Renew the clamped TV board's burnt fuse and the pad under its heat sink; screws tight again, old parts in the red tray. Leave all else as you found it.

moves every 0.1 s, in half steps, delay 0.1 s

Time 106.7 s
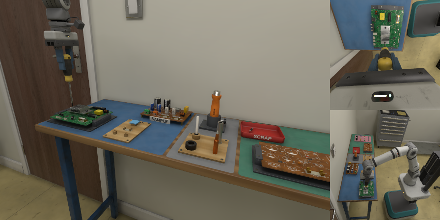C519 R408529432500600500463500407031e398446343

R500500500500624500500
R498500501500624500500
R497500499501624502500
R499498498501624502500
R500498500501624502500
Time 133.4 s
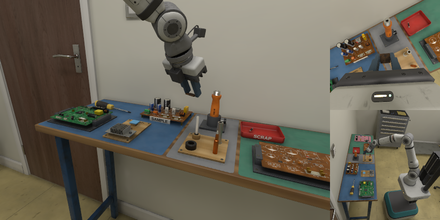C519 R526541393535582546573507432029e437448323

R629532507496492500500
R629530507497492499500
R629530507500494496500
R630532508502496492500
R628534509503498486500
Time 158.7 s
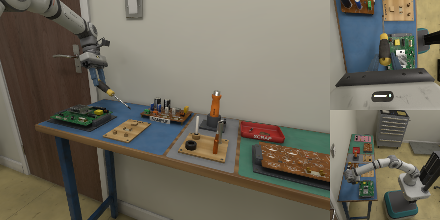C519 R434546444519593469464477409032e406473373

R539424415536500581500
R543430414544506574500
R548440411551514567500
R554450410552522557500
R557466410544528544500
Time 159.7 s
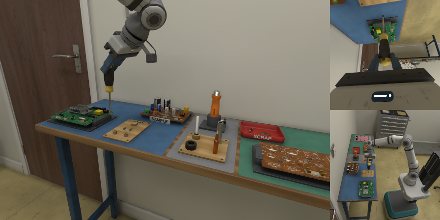C519 R454527406436569533457503410032e430447329

R499530498
R500520500498500501500
R500510500
R500506500
hold
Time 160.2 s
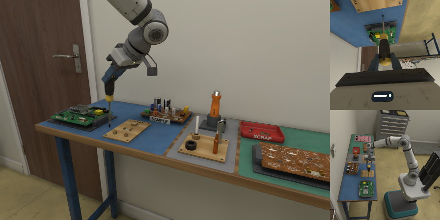C519 R454533406434568532456500410032e433449332

hold
R500508500493500485507
R503510501485500472500
R503510501481500462500
R503512501483500461507
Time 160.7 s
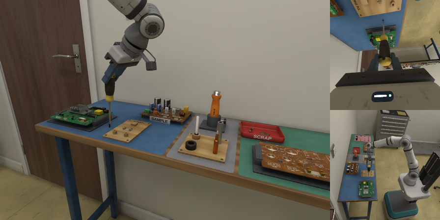C519 R454534405442577528457500410033e430448331

R504512500483500461500
R503512501483500461500
R501512502482500459500
R498510501481500458500
R497510502480500456500
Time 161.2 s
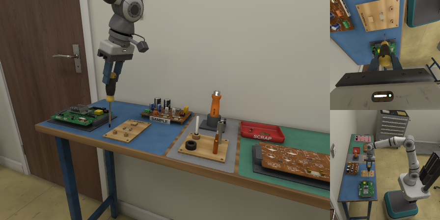C519 R455535405471595514457500410034e421444329

R496510505481500458500
R494514506486500471500
R492520505492500484500
R490526504496500490500
R490530506
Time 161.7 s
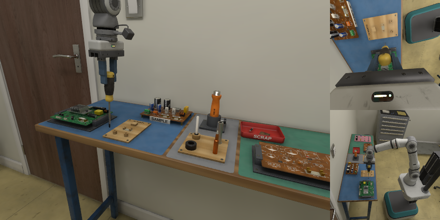C519 R454536406496600502457500410034e414443330

R490532506497500495500
R492530505497502495500
hold
R498520504
hold
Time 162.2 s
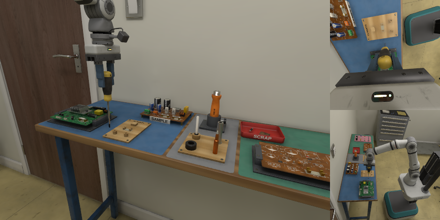C519 R452539406500600500456500410034e413443332

R499516503
R498514501500500500490
R500504500
R501492502500494500500
R501480502502472499500
R498466501502446499500
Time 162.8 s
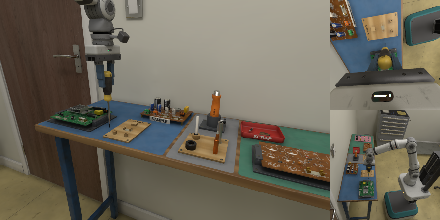C519 R452539407500600500458500409033e413443332

R497446502499432498500
R492430505499428498500
R466434521500428500500
R438454536500428500500
R417478549500428500500
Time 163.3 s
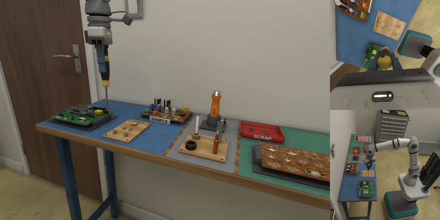C519 R449525408500600500512500401033e410441328

R412492552500428500500
R415500548500430500500
R426504544502430499500
R448506530503428501500
R470508516501432502500
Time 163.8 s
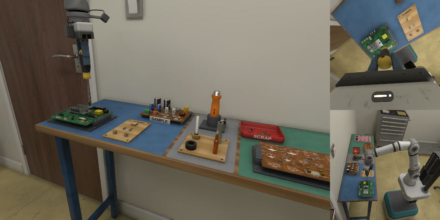C519 R429523421501600500569499428033e404442334

R488508507500458500500
R497504502500484500500
hold
hold
hold
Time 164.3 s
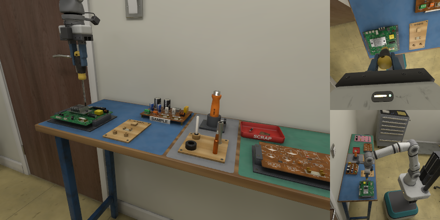C519 R425524423500600501588500453033e403443335

hold
R500508507
R499518513
R499524513
R499522506
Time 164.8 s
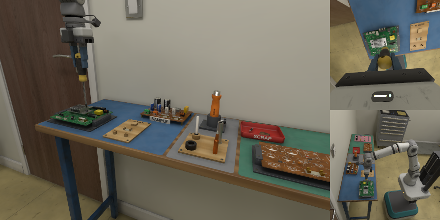C519 R425527425500600501588500453033e403444337

R498516501
R498514501500508500500
R500508500500548500500
R502506499500592500500
R502504499500618500500
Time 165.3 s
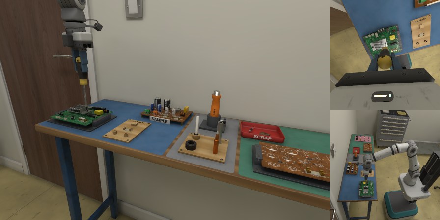C519 R424530425501600501576500435033e403444338

R502504499500624500500
R502504499500626500500
R502504499498626501500
R502504499498624501500
R501504497500624500500
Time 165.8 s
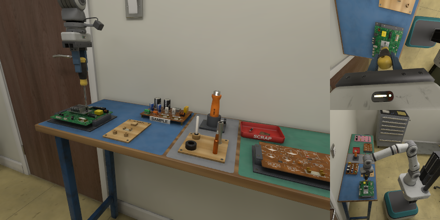C519 R425530425501600500478500402033e404445339

R501504497500624500500
R499504498498626501500
R500504500498626501500
R499504498500624500500
R499504498501624502500
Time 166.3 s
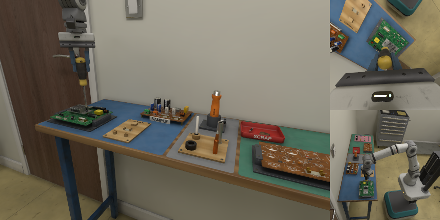C519 R425530425501600499403500475033e404445339

R499504498501626502500
R500504500499626503500
R498504501500624500500
R497504499500624500500
R497504499501626502500
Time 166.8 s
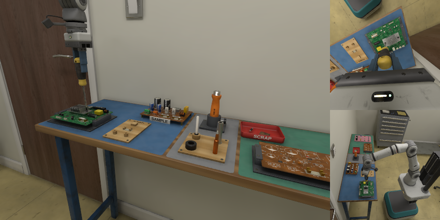C519 R424530425500600499433501574033e404445339

R500504500501626502500
R499504503501624502500
R499504503500624500500
R498504501501618502500
R500504500501578502500
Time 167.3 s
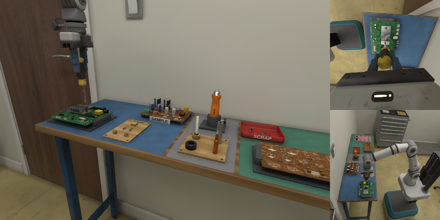C519 R424530425499600500535500594033e404445339

hold
hold
hold
R500492500
R500484500500492500500
R500484500500452500500
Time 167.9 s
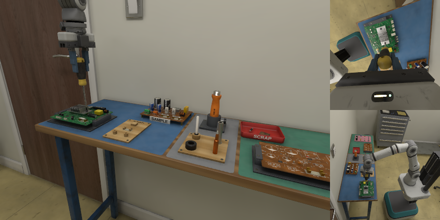C519 R424530425499600501556500583033e404444338

R501492497500408500500
R502498499500382500500
R502500499500376500500
R502500499499376498500
R502500499499378498500
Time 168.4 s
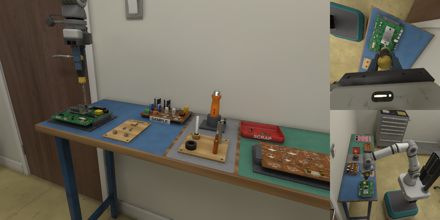C519 R424528425499600500483500599033e404444338

R500498500500376500500
R500498500500376500500
R502498499500376500500
R502500499500376500500
R500500500500376500500
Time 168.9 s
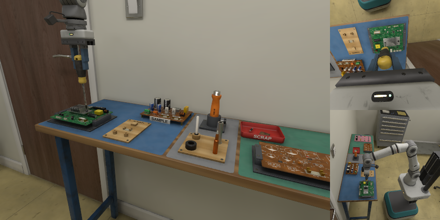C519 R425528425500600499405500531033e404445338

R501500502500376500500
R501498502500376500500
R501498502502376499500
R500498500502376499500
R498498501501376497500
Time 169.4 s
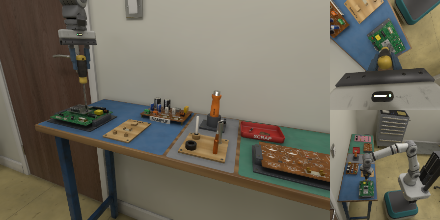C519 R425528425500600499429500429033e404445338

R498500501499376498500
R498500501500376500500
R500500500500378500500
R500500500500378500500
R499502498500376500500
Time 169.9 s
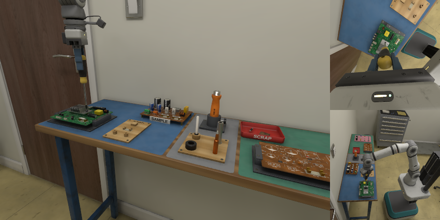C519 R425528425501600501530500405033e403444338

R497506499500384500500
R500510500500424500500
R500514500500476500500
R500510500500542500500
R502504499500594500500
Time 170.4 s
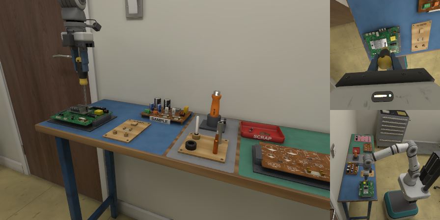C519 R424530425500600501587500452033e404444338

R500504500500620500500
R502504499500624500500
R502504499500626500500
R502504499500626500500
R502504499498626501500
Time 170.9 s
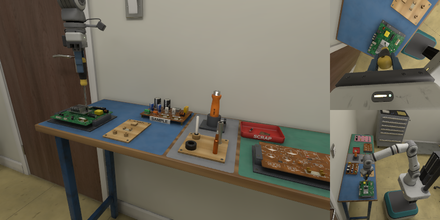C519 R425530425501600501511500401033e404444338

R502504499500626500500
R502504499500626500500
R499504498500624500500
R500504500500624500500
R499504498500626500500
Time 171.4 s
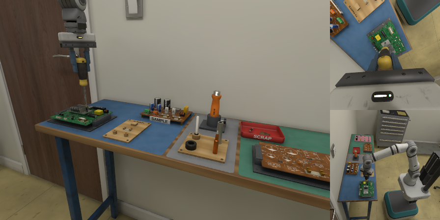C519 R425530425501600499417500445033e404445339

R500504500500626500500
R500504500501626502500
R500504500501626502500
R499504498500626500500
R498504501500626500500
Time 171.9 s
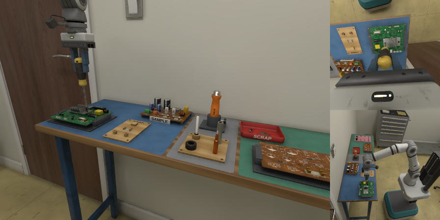C519 R425530425500600499413500549033e404445339

R498504501500626500500
R500504500501626502500
R500504500501624502500
R498504501501624502500
R499504503498618501500
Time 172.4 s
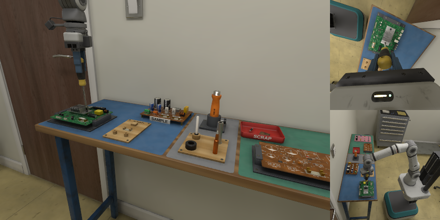C519 R424530425499600500503500600033e404444338

R499504503500578500500
R500504500500532500500
hold
hold
R500492500
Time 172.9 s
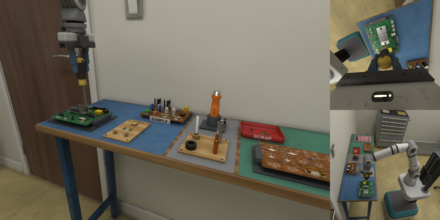C519 R424530425499600501556500583033e404444338

R500484500500494500500
R500484500500452500500
R502492499500406500500
R502498499500382500500
R501500497500378500500
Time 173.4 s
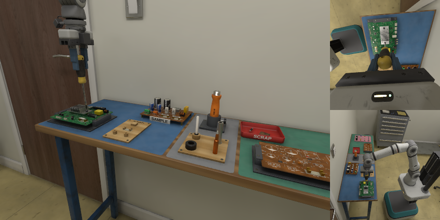C519 R424528425499600500526500596033e404444338

R501500497500376500500
R502500499499376498500
R503498501499376498500
R500498500500376500500
R500500500500376500500
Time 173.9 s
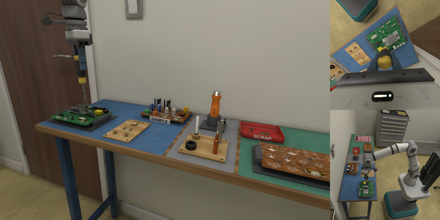C519 R425528425500600499427500568033e404444338

R500500500500376500500
R501498502500376500500
R501498502500376500500
R500500500502376499500
R500500500502376499500
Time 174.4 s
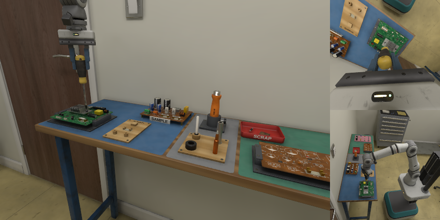C519 R425528425500600499406500466033e404445339

R500498500499376498500
R501498502499376498500
R499500503500376500500
R500498500500378500500
R500498500500378500500
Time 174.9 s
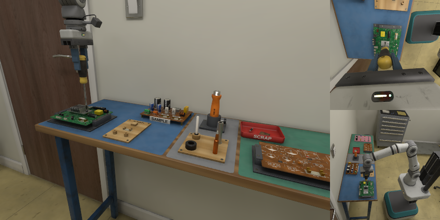C519 R425528425501600500487500401033e403444338

R498500501502376499500
R497502499500376500500
R499506498500384500500
R500512500500424500500
R500516500500476500500
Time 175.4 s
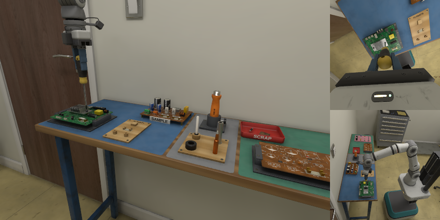C519 R424528425501600501581500441033e403444338

R500510500500544500500
R500504500500594500500
R502504499500620500500
R500504500500624500500
R502504499500626500500
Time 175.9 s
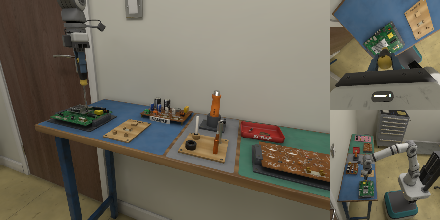C519 R425530425501600501552500415033e404445339

R502504499500626500500
R502504499501626502500
R502504499501626502500
R500504500500626500500
R500504500500626500500
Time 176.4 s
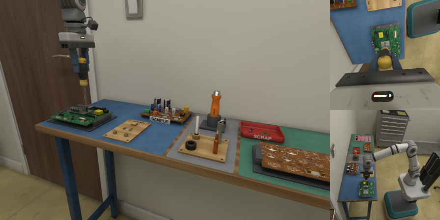C519 R425530425501600500448500414033e404445339

R499504498500626500500
R499504498501626502500
R500504500500626500500
R500504500500626500500
R500504500500626500500
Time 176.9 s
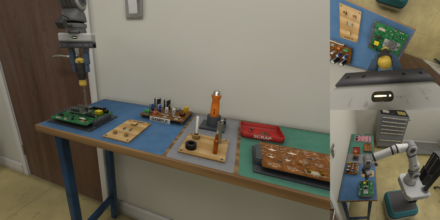C519 R425530425500600499400500507033e404445339

R499504498501626502500
R500504500500626500500
R498504501500626500500
R498504501500626500500
R500504500500626500500
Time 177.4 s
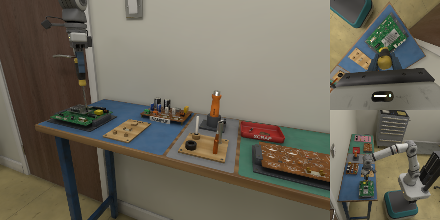C519 R424530425499600499460500592033e404445339

R500504500501626502500
R501504502501618502500
R501504502500578500500
hold
R500504500500508500500
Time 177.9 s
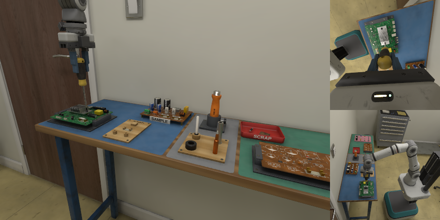C519 R424530425499600501553500585033e404445338

hold
hold
R500492500
R500484500500492500500
R500484500500452500500
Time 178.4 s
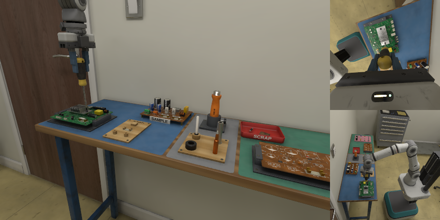C519 R424530425499600501556500583033e404444338

R500492500500408500500
R502498499499382498500
R502500499499376498500
R501498497500376500500
R500500500500376500500
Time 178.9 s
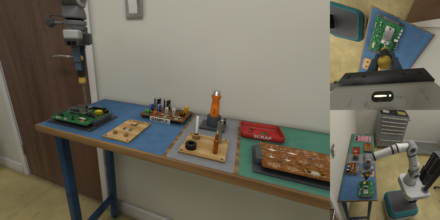C519 R424528425499600500483500599033e404444338

R502498499500376500500
R500500500499376498500
R502500499500378500500
R500500500500376500500
R501498502500376500500
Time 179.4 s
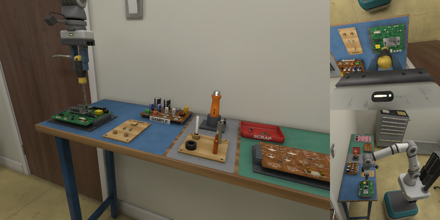C519 R424528425500600499405500531033e404445339

R501498502499376498500
R500498500500376500500
R500498500500376500500
R500498500502376499500
R501500502502376499500
